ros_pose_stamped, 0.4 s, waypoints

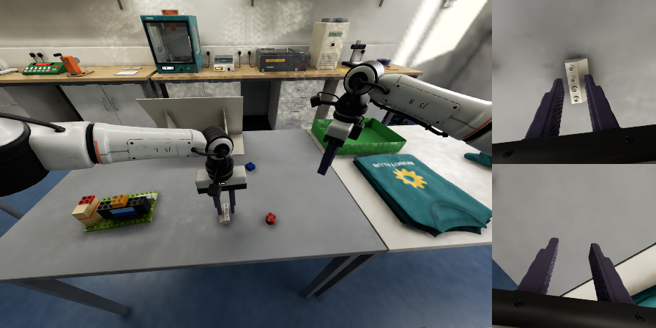R 500 -329 142, 0 0 -100, 68 -73 0, 45. L 464 1 32, 0 0 -100, 2 100 0, 30. Base. Head -9 41. Camera 153 -14 496, 74 -12 -66, -16 -99 0
right_pose: {position: {x: 0.5000, y: -0.3291, z: 0.1423}, orientation: {x: -0.931, y: -0.365, z: -0.002, w: 0.000}}
right_gripper: {position: 0.0448}
left_pose: {position: {x: 0.4644, y: 0.0012, z: 0.0319}, orientation: {x: -0.010, y: -1.000, z: 0.001, w: 0.000}}
left_gripper: {position: 0.0298}
base: {forward: 0.0000, left: 0.0000, turn_left: 0.000}
head: {pan: -0.162, tilt: 0.720}

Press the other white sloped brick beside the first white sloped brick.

right_pose: {position: {x: 0.5000, y: -0.3291, z: 0.1422}, orientation: {x: -0.931, y: -0.365, z: -0.002, w: 0.000}}
left_pose: {position: {x: 0.4643, y: 0.0011, z: 0.0322}, orientation: {x: -0.010, y: -1.000, z: 0.002, w: 0.000}}
left_gripper: {position: 0.0000}
base: {forward: 0.0000, left: 0.0001, turn_left: 0.000}
